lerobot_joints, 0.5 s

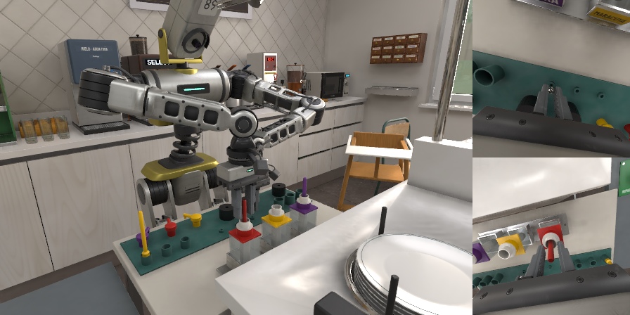R joints 96 23 -107 84 -83 76 -122, 492 -93 960, 0 0 -100, 2 -100 0, 25. L joints 72 29 -103 115 66 -78 92, 322 69 847, 0 0 -100, 2 -100 0, 13. Torso joints 459. Base. Camera 977 -457 1279, -78 56 -30, 59 81 -2
{"right_j1.pos": 96.0, "right_j2.pos": 23.3, "right_j3.pos": -107.3, "right_j4.pos": 83.8, "right_j5.pos": -82.6, "right_j6.pos": 75.8, "right_j7.pos": -122.3, "right_grip.pos": 22, "left_j1.pos": 72.2, "left_j2.pos": 28.7, "left_j3.pos": -103.3, "left_j4.pos": 114.7, "left_j5.pos": 66.0, "left_j6.pos": -77.7, "left_j7.pos": 91.6, "left_grip.pos": 11, "t1.pos": 459.0, "forward.pos": 0.0, "left.pos": 0.0, "turn_left.pos": 0.0}

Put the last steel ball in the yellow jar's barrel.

{"right_j1.pos": 100.8, "right_j2.pos": 26.5, "right_j3.pos": -104.7, "right_j4.pos": 87.6, "right_j5.pos": -79.7, "right_j6.pos": 80.6, "right_j7.pos": -122.0, "right_grip.pos": 25, "left_j1.pos": 80.7, "left_j2.pos": 24.3, "left_j3.pos": -93.8, "left_j4.pos": 105.0, "left_j5.pos": 79.8, "left_j6.pos": -85.0, "left_j7.pos": 82.4, "left_grip.pos": 9, "t1.pos": 459.0, "forward.pos": -0.1, "left.pos": 0.0, "turn_left.pos": 0.0}
